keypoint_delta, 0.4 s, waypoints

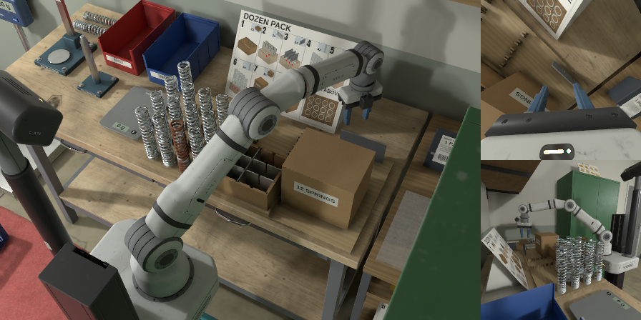R 287 1125 1085, 0 100 1, 94 0 34, 50. Base. Camera 1300, -4 77 64, 100 5 0

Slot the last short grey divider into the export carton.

R516520496523499487478499513
